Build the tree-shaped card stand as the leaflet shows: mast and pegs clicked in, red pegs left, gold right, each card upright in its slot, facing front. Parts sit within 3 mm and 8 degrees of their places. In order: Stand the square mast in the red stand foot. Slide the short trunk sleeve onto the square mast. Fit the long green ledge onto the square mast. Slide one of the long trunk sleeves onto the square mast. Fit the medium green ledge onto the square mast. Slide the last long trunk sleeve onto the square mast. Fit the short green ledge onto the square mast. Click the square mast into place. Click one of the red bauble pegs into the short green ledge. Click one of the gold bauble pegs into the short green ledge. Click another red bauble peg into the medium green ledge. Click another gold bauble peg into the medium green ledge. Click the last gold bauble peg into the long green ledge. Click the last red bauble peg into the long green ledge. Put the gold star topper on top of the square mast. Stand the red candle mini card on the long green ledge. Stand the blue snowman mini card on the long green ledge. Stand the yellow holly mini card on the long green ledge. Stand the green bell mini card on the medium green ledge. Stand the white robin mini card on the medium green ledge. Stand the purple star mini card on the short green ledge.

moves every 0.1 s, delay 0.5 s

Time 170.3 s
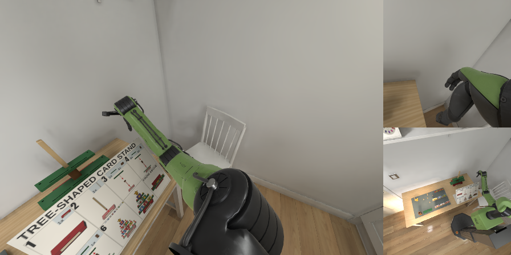C539 R418607393481597513479483596065t515507624i524586625m507587625r490540566e486605328 E440539

R541497524504515504500
R536493518504513504500
R522493510503508502500
R508497503
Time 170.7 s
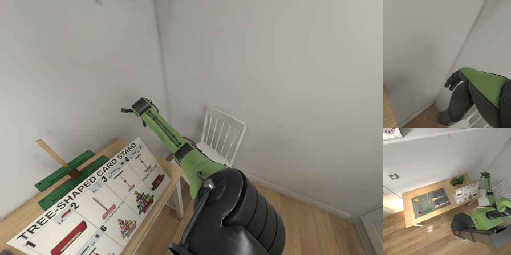C539 R436612407479596520505480598065t515507624i524586625m507587625r490540566e499604333 E440539

hold
hold
R501500500500500500500
hold
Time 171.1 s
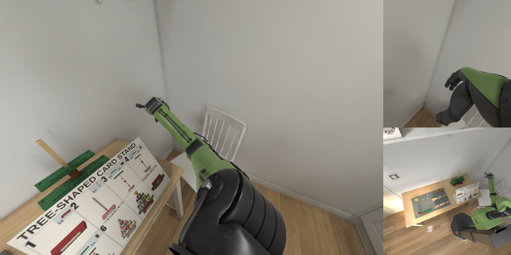C539 R451610416478593529527477594065t515507624i524586625m507587625r490540566e508602336 E440539

B499500502
B496500510
R500499499 B492500522
R499499498 B489500535
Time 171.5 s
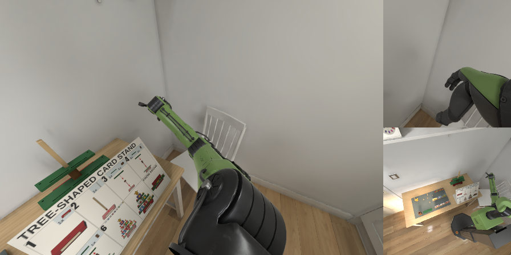C539 R452610417479593530527476593065t515507624i524586625m507587625r490540566e509602336 E440539

B485499545
B481499554
R499499499 B478499561
B477499568
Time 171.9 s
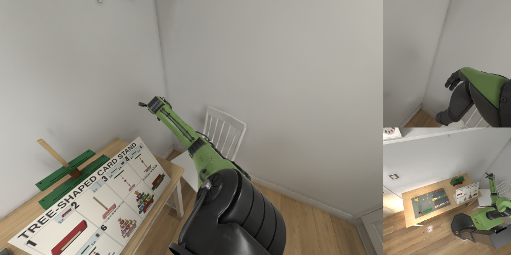C539 R452610417479593530527476593065t515507624i524586625m507587625r490540566e508602336 E440539

B475498574
B473498578
B473498578
B473498578
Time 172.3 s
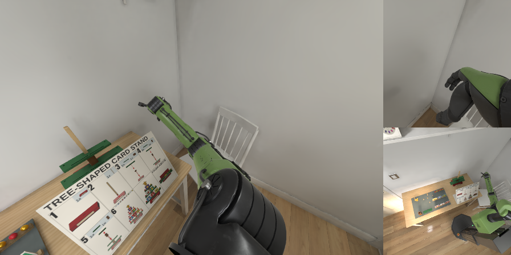C539 R452610416479593530527477593065t515507624i524586625m507587625r490540566e507602335 E440539

B473498577
B474498573
R499500500 B477498567
B479499559
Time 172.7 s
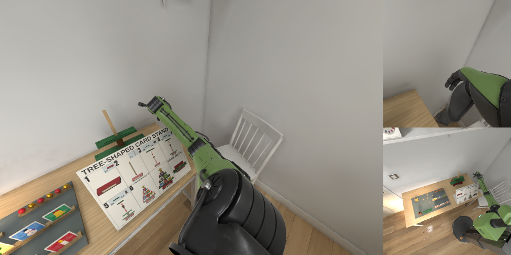C539 R452610416479593529527477593065t515507624i524586625m507587625r490540566e507602335 E440539

B482499550
B485499542
R501500501 B489499532
B493499521
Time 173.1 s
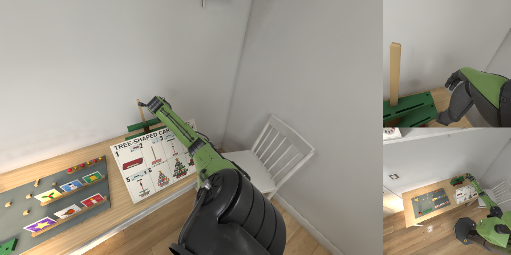C539 R452610416478593530527477593065t515507624i524586625m507587625r490540566e507602336 E440539

B497499509
R500501501 B500499506
B502499514
B504500527
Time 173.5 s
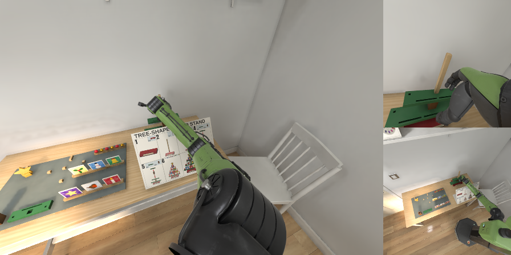C539 R452610416478593530527477593065t515507624i524586625m507587625r490540566e508602336 E440539

R498500499 B505500539
B507500548
R499499499 B508500557
R499499499 B509500565
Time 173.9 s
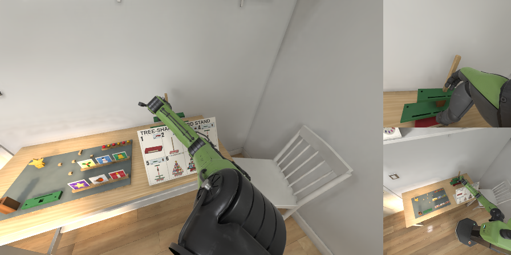C539 R452610417479593530527476593065t515507624i524586625m507587625r490540566e507602336 E440539

B509500571
R498500499 B510500575
B510500580
B510500581
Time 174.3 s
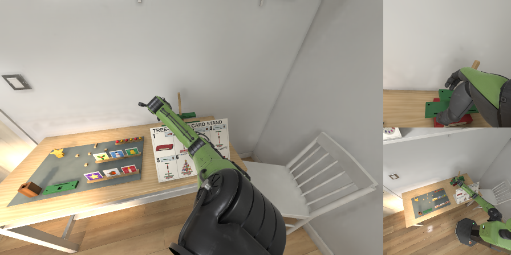C539 R452610417478593530527477593065t515507624i524586625m507587625r490540566e505602336 E440539

B511500580
B511500578
B510500575
B509500569
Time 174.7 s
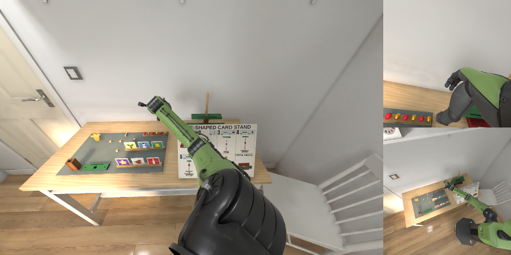C539 R451610416478593529527477593065t515507624i524586625m507587625r490540566e504602336 E440539

B508500562
B507500553
R501499500 B506500543
B505500532
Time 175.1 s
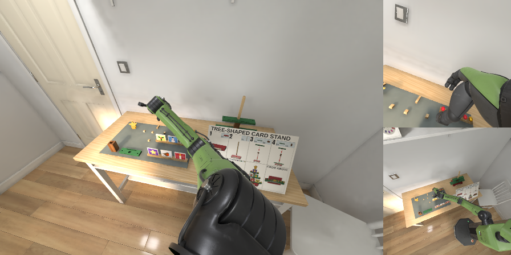C539 R452610416478593529527477593065t515507624i524586625m507587625r490540566e505602336 E440539

R501500500 B503500521
R501500500
R502500500
hold
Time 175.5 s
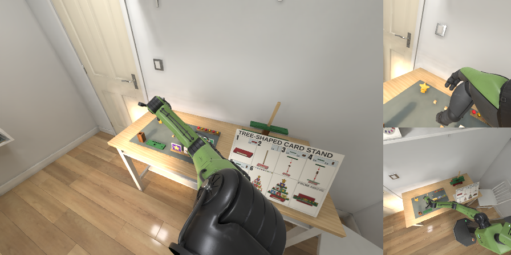C539 R452610416478593529527477593065t515507624i524586625m507587625r490540566e507602336 E440539

hold
hold
hold
hold
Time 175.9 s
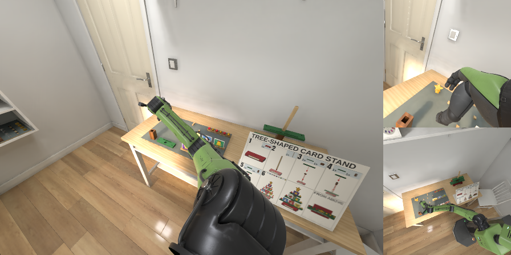C539 R452610417479593530527476593065t515507624i524586625m507587625r490540566e509602336 E440539

R492514502499501505500t500505500i500494500m500495500
R483529504497503511500
R478539504496504513500t500505500i500494500m500495500
R478541503496504514500t500503500i500499500m500499500
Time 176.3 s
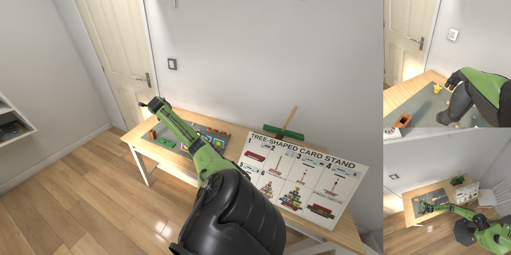C539 R452610417479593530527476593065t515507624i524586625m507587625r490540566e509602336 E440539

R480539500496504514500t500512499i499495500m500495499r500500498
R483534498497503512500t500503500i500498500m500499500r500500499
R490520498498502507500t500510499i499494500m500494499r500500498
Rt500495500i500502500m500501500r500500501
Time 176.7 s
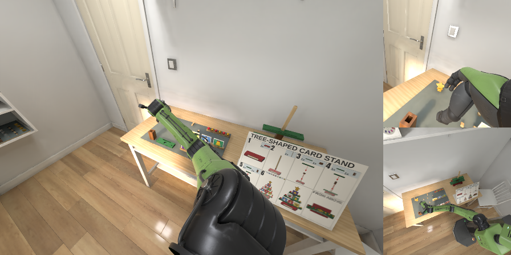C539 R447618418470591528532482593056t515511624i524581625m507583625r490540566e506605334 E440539

R499499500m500501500
Rm500503501
R499502500
R494513501498498499500
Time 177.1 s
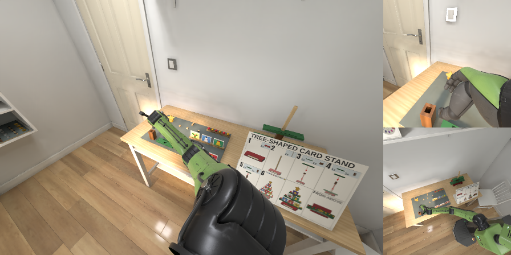C539 R439634418455586525539494592045t515518624i524578625m507579625r490540565e502609330 E440539

R489525502496497499500
R486527503497497501500
R487523504499498503500
R490518504500498504500
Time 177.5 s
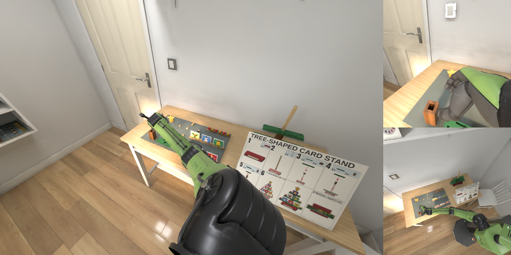C539 R438634418455586525539494592051t515514624i524579625m507580625r490540566e502608330 E440539

R493514504500499504500
R495511503500499503500
R496508502
R498504500
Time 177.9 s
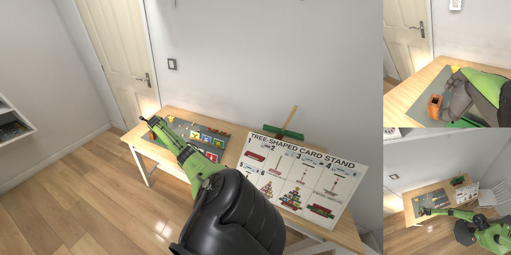C539 R433644419453586519536498593051t515514624i524580625m507580625r490540566e495607329 E440539

R499501500500500501500
hold
hold
Rt500505500i500496500m500496500
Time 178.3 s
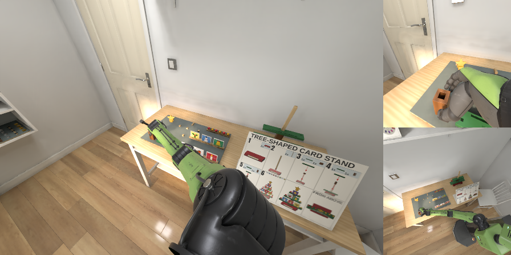C539 R430650420449584518534500594051t515514624i524580625m507580625r490540566e492606329 E440539

Ri500495500m500495500
Rt500505500m500495500
Rt500504500i500495500m500495500
Ri500496500m500495500
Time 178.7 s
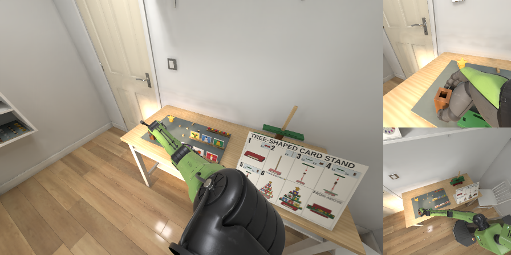C539 R429650420448583518534500594051t515514624i524580625m507580625r490540566e491606329 E440539

Rt500503500i500496500m500495500
Rt500503500i500496500m500495500
Rt500503500i500496500m500495500
Rt500499500i500496500m499500500
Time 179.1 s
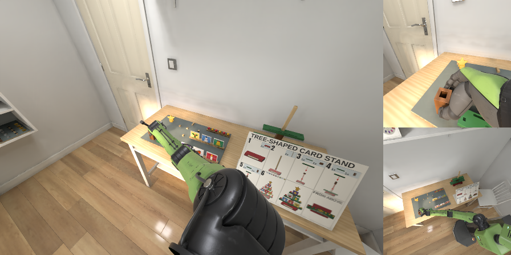C539 R429650420448584518534500594040t515519624i524574625m507575625r490540566e491606329 E440539

Rt500504500i500499500m500498499
Rt501512498i499496499m500495498r500500497
Rt501520495i499493498m500491497
Rt501520495i499491498m499491497r500500497
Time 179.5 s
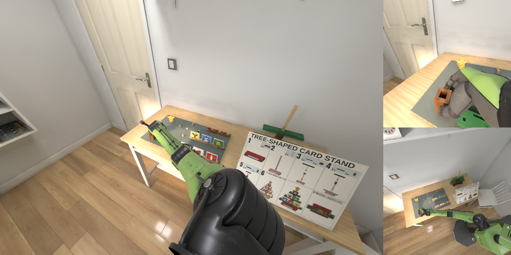C539 R429650420448584518534500594034t515521624i524570625m507570626r490540566e491606329 E440539

Rt501520495i499490498m499489497r500500497
Rr500500497
Rr500500497
Ri499490497r500500497
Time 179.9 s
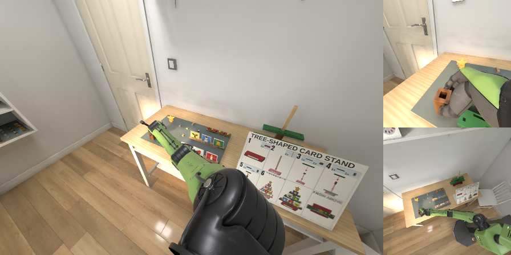C539 R429650420448584518534500594032t515523624i523569625m507569625r490540564e492606329 E440539

hold
Rr500501497
hold
hold
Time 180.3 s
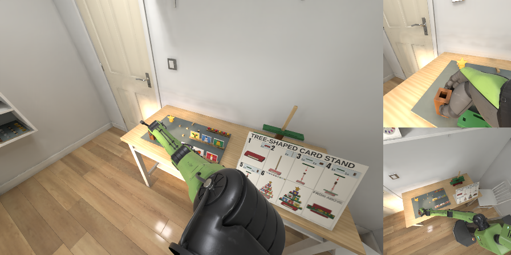C539 R429650420448584518534500594031t515523624i523569625m506569626r490540560e491606329 E440539

Rr500501499
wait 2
R500498500
R500494500e500494500
R500487500e500486500
R500480499e500480500
R500476499e501478500
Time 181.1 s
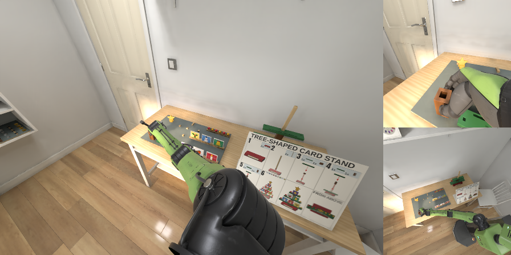C539 R429650420448584518534500594031t515523624i523569625m506569625r490542556e492606329 E440539

R500472500e501478501
R500474500e501479501
R500476500e501479500
R500478500e500479500
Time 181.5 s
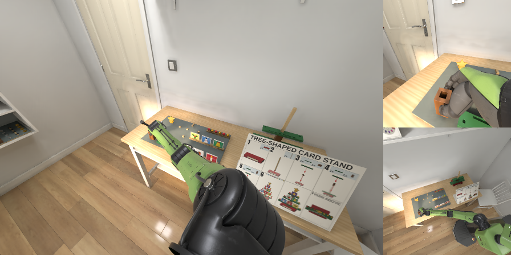C539 R429650420448583518534500594031t515523624i523569625m506569625r490542556e492606329 E440539

R500479500e500479500
R501480500e500479500
R500478500e500478500
R500476499e501478500
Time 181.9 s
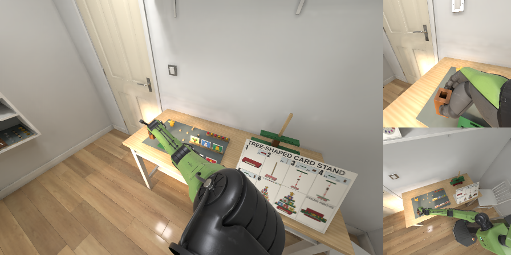C539 R429649420448584519534500594031t515523624i523569625m506569625r490542556e492606329 E440539

R500476499e500478500
R501478500e500478500
R501480500e499478500
R500484500e499479500
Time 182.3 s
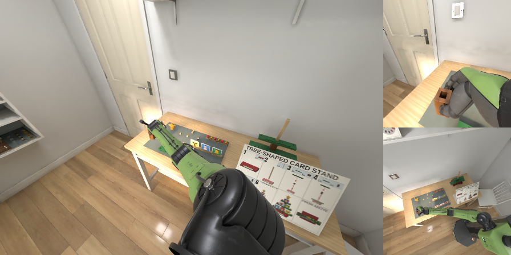C539 R429649420448584519534500594031t515523624i523569625m506569625r490542556e492606329 E440539

R499491500e499486500
hold
R500499499
hold
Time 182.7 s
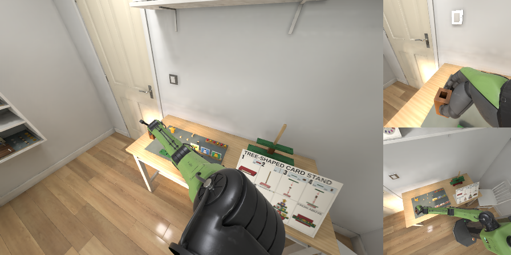C539 R429649420448584519534500594031t515523624i523569625m506569625r490542556e492606329 E440539

R500499500
hold
B500500498
B500500490
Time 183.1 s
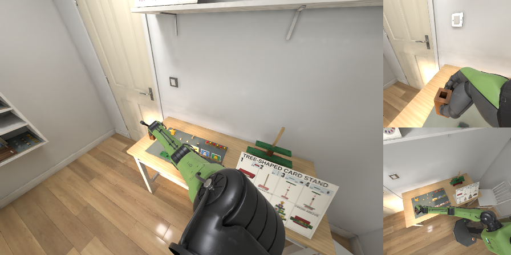C539 R429651420448584518534500594031t515523624i523569625m506569625r490542556e492606329 E440539

B500500476
R502499501 B500500461
R503499501 B500500448
R502500500500500500500 B500500439
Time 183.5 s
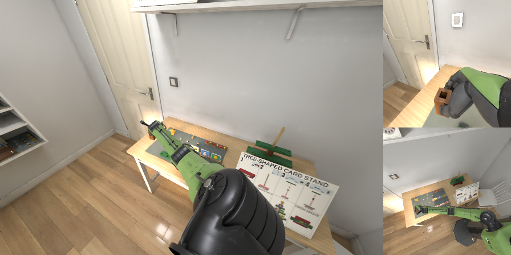C539 R429650420448584518534500594031t515523624i523569625m506569625r490542556e491606329 E440539

R501500500 B500500432
B500500428
B500500426
B500500427
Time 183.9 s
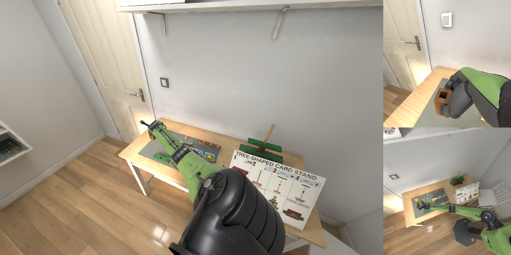C539 R430650420448584519534500594031t515523624i523569625m506569625r490542556e492606329 E440539

B500500431
B500500438
R500499499 B500500448
B499500460
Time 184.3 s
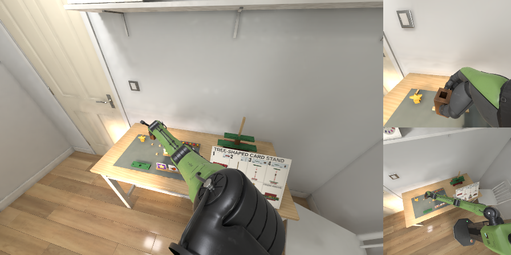C539 R430651421449584519534500594031t515523624i523569625m506569625r490542556e492606329 E440539

R499499499 B499500473
R499499499 B500500488
R498499499
hold
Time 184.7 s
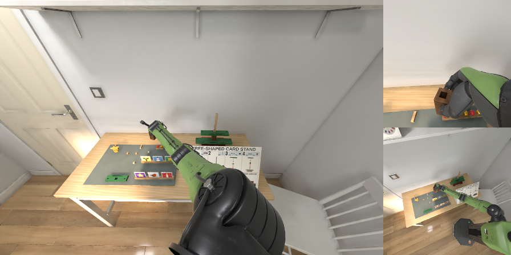C539 R430651420448584519534500594031t515523624i523569625m506569625r490542556e491606329 E440539

hold
hold
hold
R515494508499505499500
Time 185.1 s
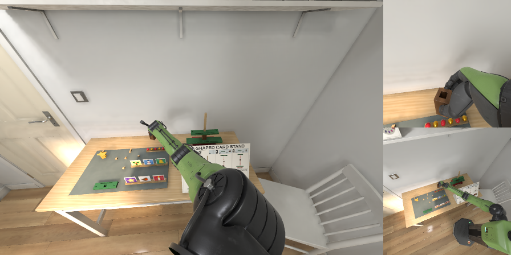C539 R429650420448584518534500594031t515523624i523569625m506569625r490542556e491606329 E440539

R529488516498509499500
R538483521499512499500
R542481522498513499500
R543479521498514498500t500520495r500501500
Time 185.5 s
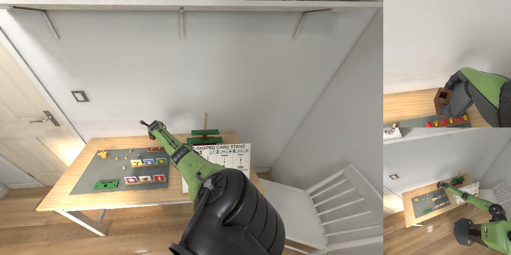C539 R429650420448584518534500594031t515523624i523569625m506569625r490542556e491606329 E440539

R542477518499514498500
R543476517499514499500
R544476515499514499500
R544474514500514499500
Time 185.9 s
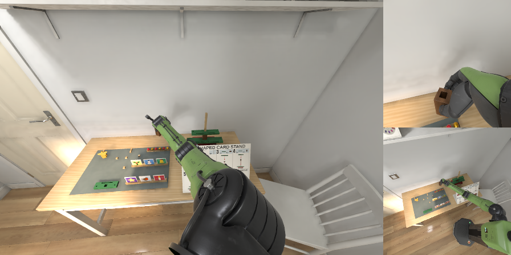C539 R445644429453585525549502587031t515523624i523569625m506569625r490542556e497603333 E440539

R544473512500514499500
R544473510500514499500
R544473508500515499500
R543472506501515500500
